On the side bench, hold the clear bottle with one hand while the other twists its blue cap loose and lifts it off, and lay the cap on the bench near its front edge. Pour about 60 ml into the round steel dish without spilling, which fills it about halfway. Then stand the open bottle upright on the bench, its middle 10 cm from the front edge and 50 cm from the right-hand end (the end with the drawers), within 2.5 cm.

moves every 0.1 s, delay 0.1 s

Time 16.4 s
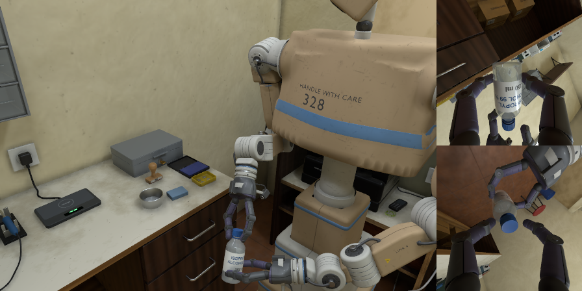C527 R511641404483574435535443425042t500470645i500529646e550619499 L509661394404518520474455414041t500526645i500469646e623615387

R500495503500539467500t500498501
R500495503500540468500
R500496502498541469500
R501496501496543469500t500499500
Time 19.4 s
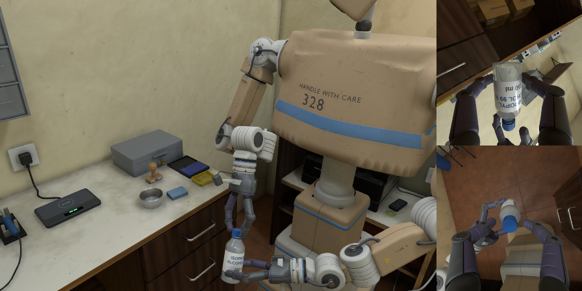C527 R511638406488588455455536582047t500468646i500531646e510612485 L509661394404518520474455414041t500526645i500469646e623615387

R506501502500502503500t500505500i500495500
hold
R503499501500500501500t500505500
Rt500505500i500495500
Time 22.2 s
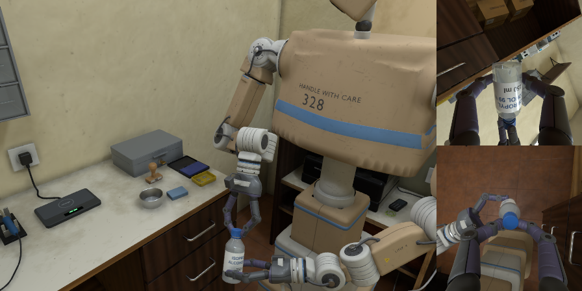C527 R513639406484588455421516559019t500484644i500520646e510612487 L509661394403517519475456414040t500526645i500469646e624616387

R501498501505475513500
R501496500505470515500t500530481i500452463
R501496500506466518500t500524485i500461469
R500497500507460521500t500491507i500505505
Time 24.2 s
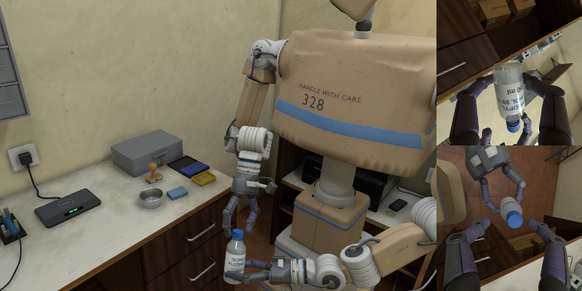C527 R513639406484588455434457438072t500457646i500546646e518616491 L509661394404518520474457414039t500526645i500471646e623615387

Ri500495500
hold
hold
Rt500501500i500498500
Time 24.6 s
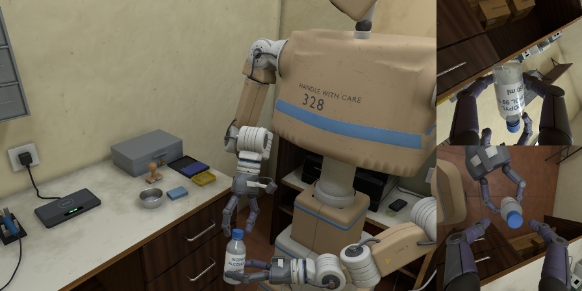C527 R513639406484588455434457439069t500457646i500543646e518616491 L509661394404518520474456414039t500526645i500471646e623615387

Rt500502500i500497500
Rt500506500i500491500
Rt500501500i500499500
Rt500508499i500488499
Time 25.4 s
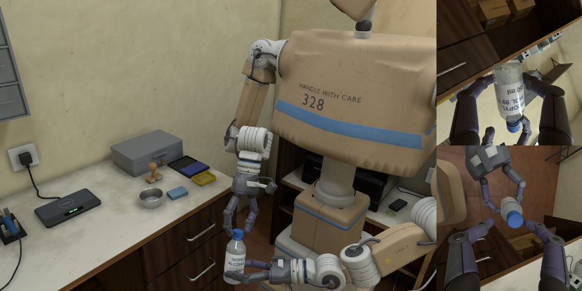C527 R513638406484588455433457439057t500463646i500536646e517616491 L509661394404518520474456414039t500526645i500471646e623615387

R502494502497521489500t500501500i500499500
R501495500496533484500t500501500i500499500
R500497499495542479500
R500498498494547477500
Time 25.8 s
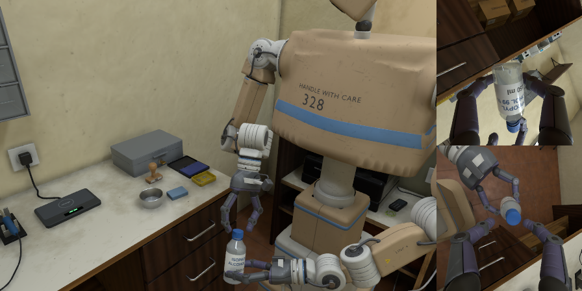C527 R513637407484589457409470471051t500466646i500533647e513614489 L509661394404518520474456414039t500526645i500471646e623615387

R501497498494547477500
R500497498494548477500
R500498498494548478500
R500500498495543481500
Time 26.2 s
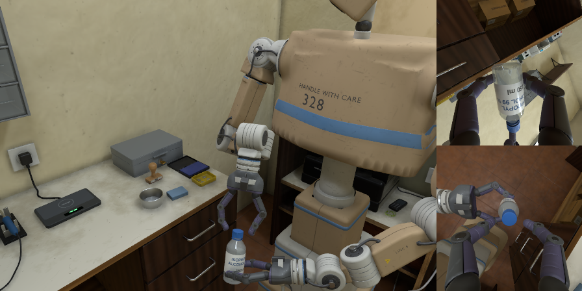C527 R513637405486590460408503539050t500466646i500533647e510612484 L509661394404518520474456414039t500526645i500471646e623615387

R500501498496535485500
R500502498497524490500
R500502498498512495500
R500502499499504498500
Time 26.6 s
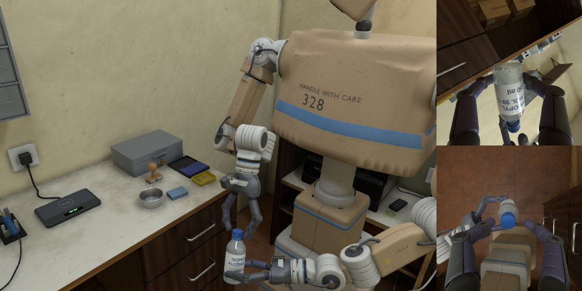C527 R512638404486591461436521574050t500466646i500533647e510611482 L509661394404518520474456414039t500526645i500471646e623615387

hold
hold
R502499499501500501500
R503500497502500501500t500505500i500495500
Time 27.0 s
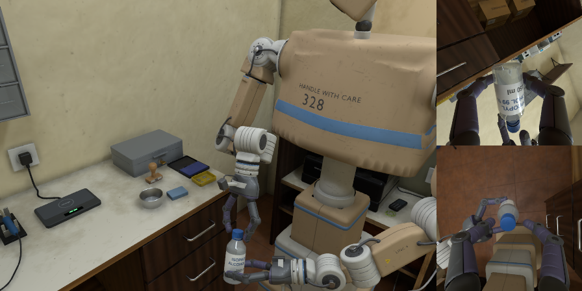C527 R512639404486591461438523575050t500466646i500533647e511611482 L509661394404518520474456414039t500526645i500471646e623615387

R502499498502500500500
Rt500505500i500495500
R501499501t500505500i500495500
R501499501t500505500i500495500
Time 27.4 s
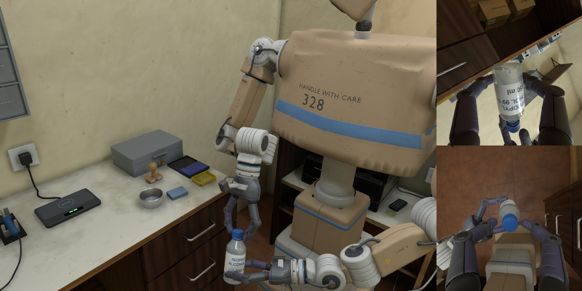C527 R513639403486592463438521576040t500472646i500528647e511611480 L509661394404518520474456414039t500526645i500471646e623615387

Rt500505500i500495500
Rt500505500i500495500
Rt500505500i500495500
Rt500505500i500495500
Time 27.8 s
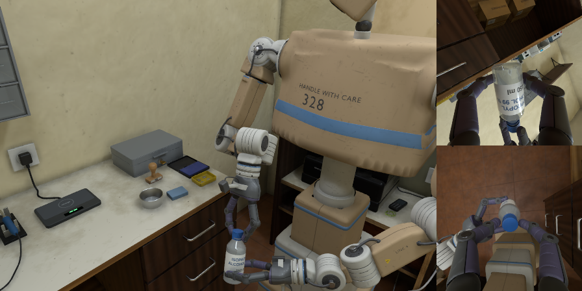C527 R513639403486592463438521576028t500478646i500523647e511611480 L509661394404518520474456414039t500526645i500471646e623615387

Rt500505500i500495500
Rt500503499i500495499
Rt500510496i500485494
Rt500516493i500476489
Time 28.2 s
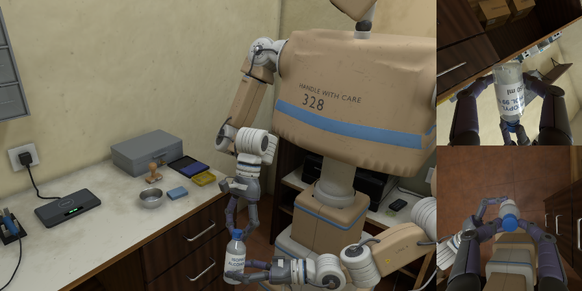C527 R513639403486592463438521576024t500481646i500521647e511611480 L509661394404518520474456414039t500526645i500471646e623615387

Rt500517492i500474488
Rt500518493
Rt500517493
hold
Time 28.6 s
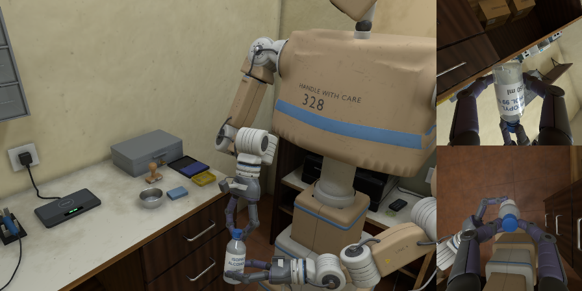C527 R513639403486592463438521576021t500482646i500520646e511611480 L509661394404518520474456414039t500526645i500471646e623615387

hold
R501498501500497502500t500527487i500461479
R501498500501494503500t500537476i500449462
R501499501501492504500t500538476i500448461
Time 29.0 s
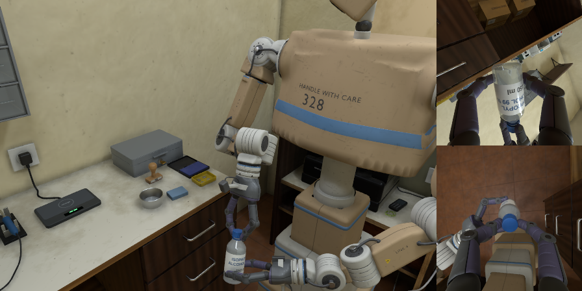C527 R513639403485592463436519574020t500482646i500519646e511611480 L509661394404518520474456414039t500526645i500471646e623615387

R501499501501491504500i500448460
R501498501501491504500
R501498501502491503500
R501498501502490504500
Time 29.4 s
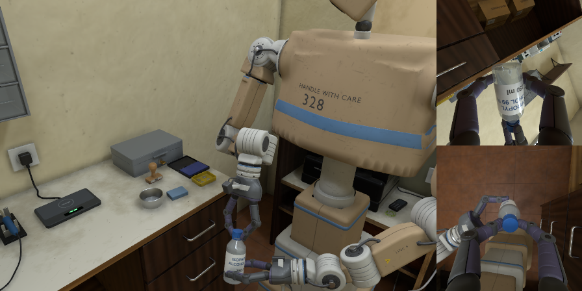C527 R513639403485592463426515566019t500483645i500519646e512611481 L509661394403518519475456414039t500526645i500471646e624616387

R501498501502489505500
R501498501502487505500e500500499
R501498501502486505500
R501498500502484506500
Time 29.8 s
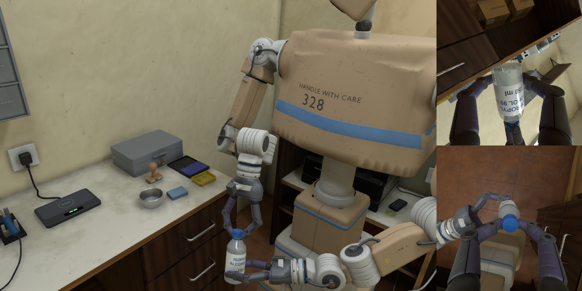C527 R513639403486592463416508554019t500483645i500519646e512611481 L509661394403518519475457413038t500525644i500471646e624616387

R500498500503482508500
R500498501503478510500
R501498501504473511500
R501498501505468513500
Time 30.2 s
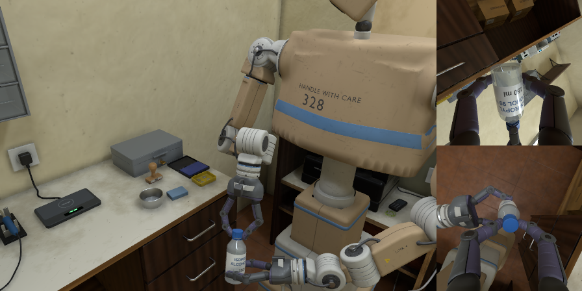C527 R513639403485592463404497529019t500483645i500519646e514612482 L509661394403517519476457413038t500525644i500471646e624616387

R501498500506464515500
R501498500506458517500
R500498501507454518500
R500498501507452520500
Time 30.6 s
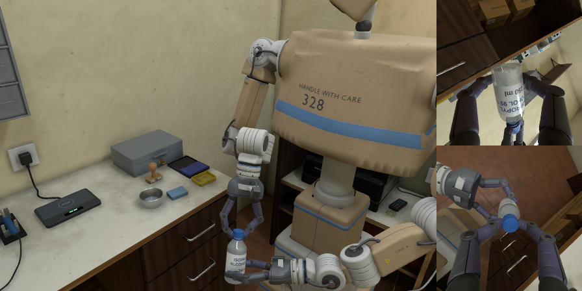C527 R513639403486592463407475474019t500483645i500519646e518614484 L509661394404518520474457413038t500525644i500471646e623616387

R501498500507451520500
R501498500507451520500
R501498500508450520500
R501498500508452520500
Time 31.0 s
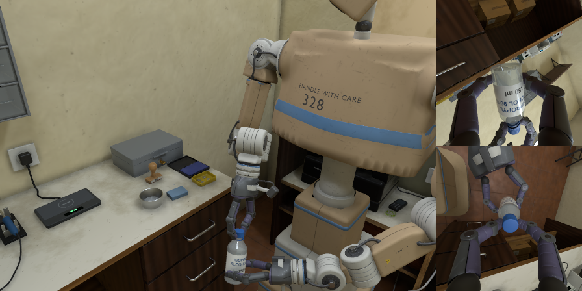C527 R513639403486592463458460419019t500483645i500519646e523616484 L509661394404518520474457413038t500525644i500471646e623615386

R500498501508452519500
R500498501507451519500
R501498501507451520500
R501498501508451520500
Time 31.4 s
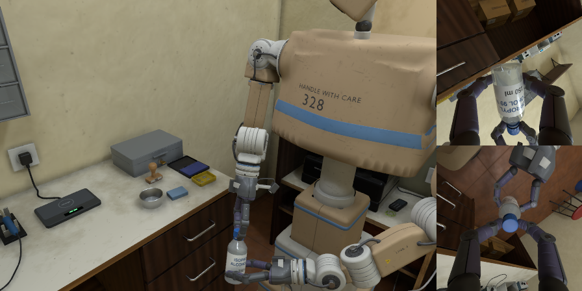C527 R513639403487592463532468411019t500483645i500519646e527617485 L509661394404518520474457413038t500525644i500471646e623615387

R501498501508452519500
R501498501508452519500e506500497
R500498501508451520500
R500498501508451521500
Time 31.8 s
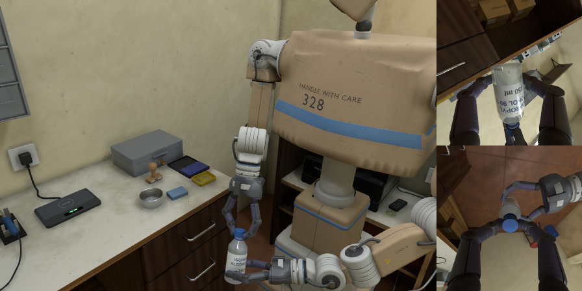C527 R513638403487592463588494454019t500483645i500519646e531617483 L509661394404518520474457414038t500525644i500471646e623615387

R501498501507452520500
R501498501508451520500
R501498501508452520500
R500498501507452520500
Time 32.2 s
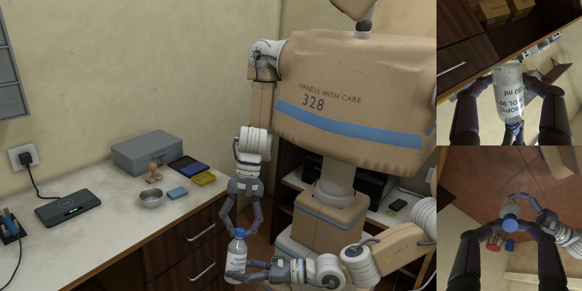C527 R513638403486592464594523523019t500483645i500519646e535617482 L509661394404518520474456414038t500525644i500471646e623615387

R500498501507452520500e503499498
R500498501507451520500e499499499
R501498501507455518500
R501496502505471512500e498500500
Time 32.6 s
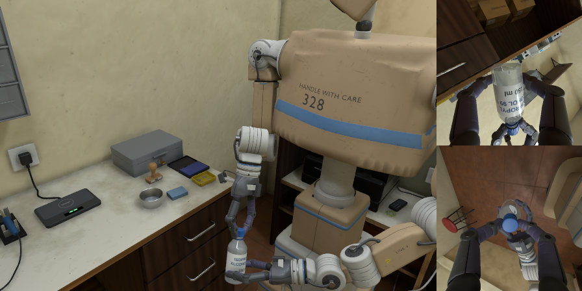C527 R513638403486592464547538579019t500483645i500519646e537616481 L509661394404518520474456414038t500525644i500471646e623615387

R502495502e495500501
R501496502500498501500
hold
hold
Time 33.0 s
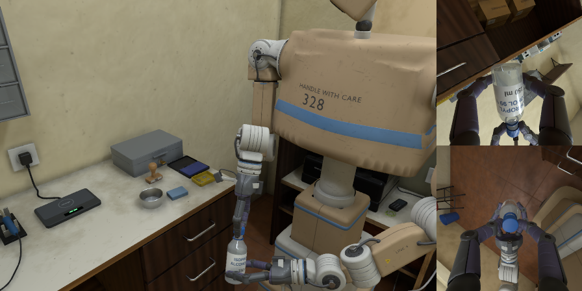C527 R513637404486592464530539587019t500483645i500519646e536616481 L509661394404518520474456414038t500525644i500471646e623615387

R501496502
R501494503
R498492505499502500500
R493491509498505500500
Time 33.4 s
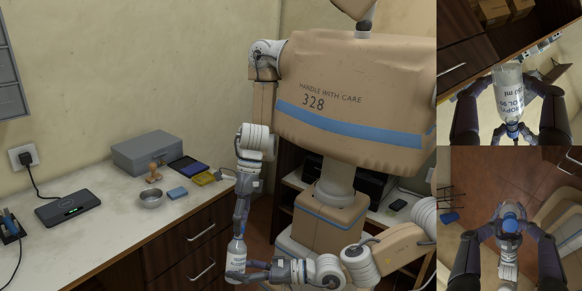C527 R513636404486592464530539587019t500483645i500519646e536616481 L509661394404518520474456414038t500525644i500471646e623615387

R484491514496510500500
R474492518493514500500
R462494523490520500500
R454498527488524499500
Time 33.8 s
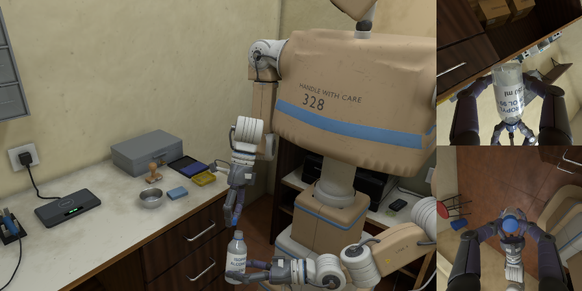C527 R504633410480589459544545578019t500483645i500519646e535618488 L509661394404518520474456414038t500525644i500471646e623615387

R449501528488526498500
R448503528489526496500
R448505529492525494500 L500497500
R451508530497523491500 L500496499502500500500
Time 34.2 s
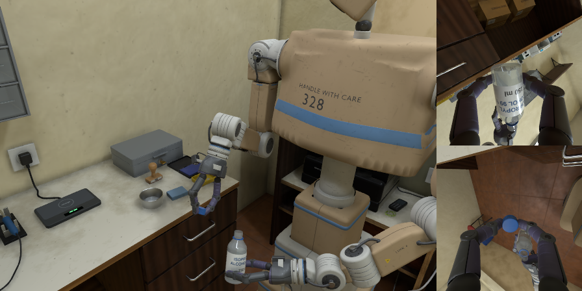C527 R482634422468584455570552548019t500483645i500519646e537619493 L509661394404518520474456414038t500525644i500471646e623615387

R452511530503523488500 L500495498503499499500t500464482i500556463
R454513529507522486500 L499493498504499498500
R454514530510522485500 L498491498506498498500
R457516529512521485500 L498489497507498498500
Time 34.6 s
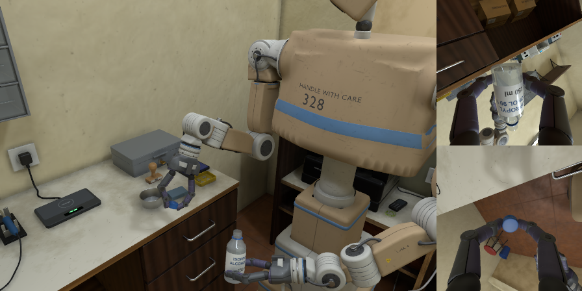C527 R462639434472591469590536524019t500483645i500519646e526616486 L508659393404519520474461412038t500525644i500471646e624615386

R463518526512518486500 L498489496508498497500
R471519520511514487500 L497488495508498497500
R479521514510510488500 L498488496508498498500
R487522509509507489500 L498488496508498498500
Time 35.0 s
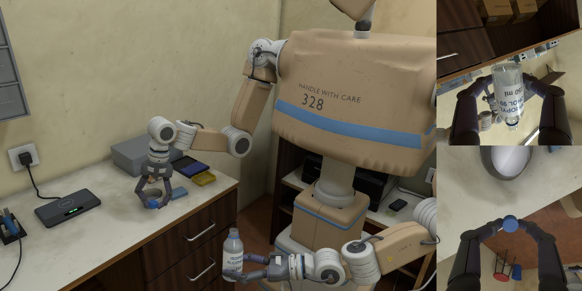C527 R447648444487599490599513505019t500483645i500519646e509610484 L507655391404521519476473407038t500525644i500471646e625615386

R495521504507503492500 L498488496508498498500
R499518501505501494500 L497488496507499498500
R501513500502500496500 L498489496507498498500
R501508500501500498500 L498488496508498498500
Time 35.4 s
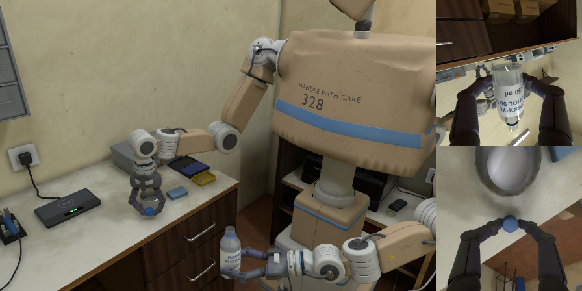C527 R445657446499600500600501501019t500483645i500519646e503607481 L505651389404522519478484404038t500525644i500471646e625615385

R502504500 L498490497507498498500
R502502500 L498491497505499498500
L499493498504499498500
L500495499
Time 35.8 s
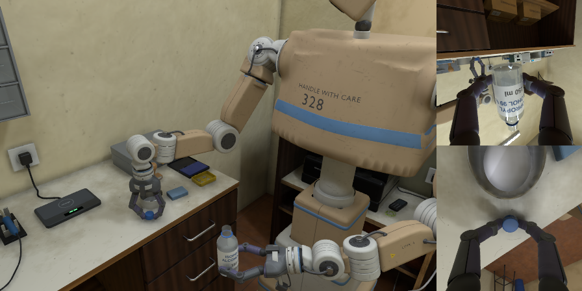C527 R445660446500600501600500501019t500483645i500519646e503607481 L504648388404523519480494402038t500525644i500471646e624615385

hold
L501498500
hold
hold
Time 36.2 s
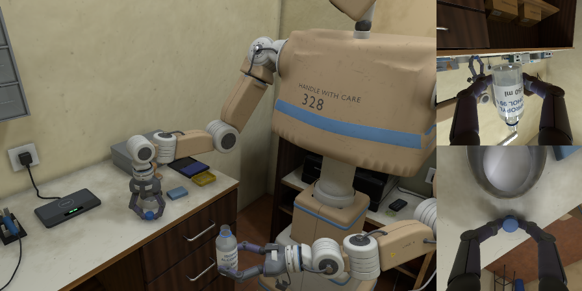C527 R445660446500600500600500501019t500483645i500519646e503607481 L504647388404523518480495402038t500525644i500471646e624615385

hold
hold
L502498500
hold
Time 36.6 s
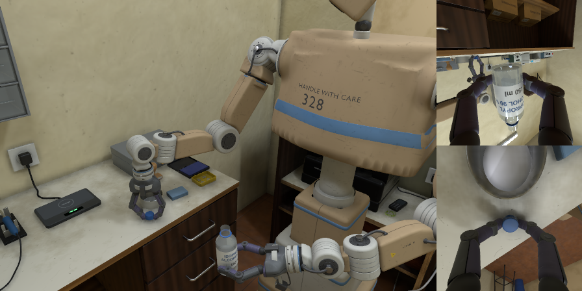C527 R445660446500600500600500501019t500483645i500519646e503607481 L504647388404523518480495402038t500525644i500471646e624615385

hold
hold
Rt500520491i500468484
Rt500501500i500499500
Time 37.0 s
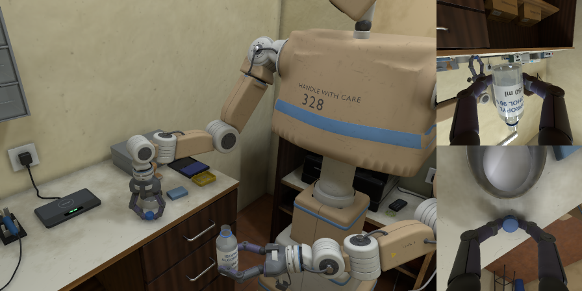C527 R445660446500600500600500501019t500483645i500519646e503607481 L504647388404523518480495402038t500525644i500471646e625615385

Rt500498500i500502500
Rt500497500i500504500
Rt500492500i500507500
Rt500491500i500508500
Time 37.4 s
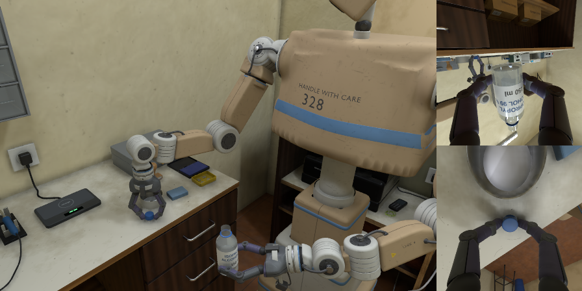C527 R445660446500600500600500501026t500480645i500522646e503607481 L504647388404523518480495402038t500525644i500471646e625615385

Rt500490500i500508500
Rt500493501i500507501
R501497500t500497501
R501494500t500503500i500497500
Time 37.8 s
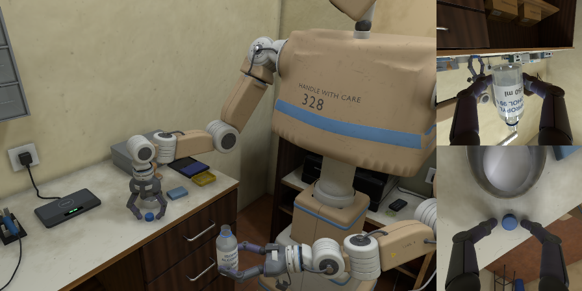C527 R445660446500600500600500501043t500469646i500529646e503607481 L504647388404523518480495402038t500525644i500471646e625615385

R501489500499500502500t500513497i500482496
R502485500498500504500t500521493i500469489
R503482500497500506500t500514495i500478492
R503480498495501509500t500493501i500505501
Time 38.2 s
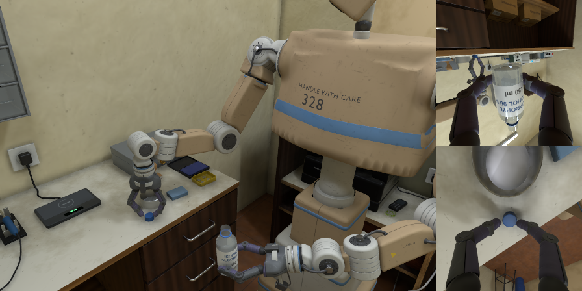C527 R445655446496600498600504501008t500485642i500510641e505608483 L504647388404523518480495402038t500525644i500471646e625615385

R505480496492506511500t500471506i500534508
R508482492489512513500t500467505i500541508
R513485486485521513500i500530503
R517487481480529511500
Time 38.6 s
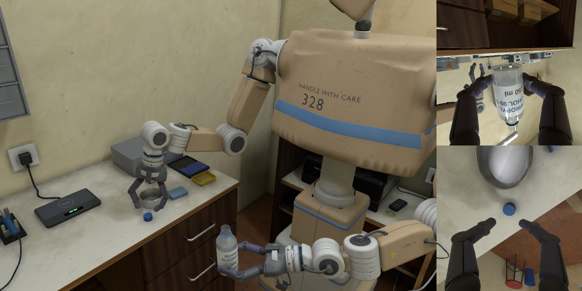C527 R447648443478597487597520487064t500458647i500538647e514614488 L504647388404523518480495402038t500525644i500471646e625615385

R520487477475535508500
R521487475471539506500
R522488473468539503500
R523489472465537501500e490499528
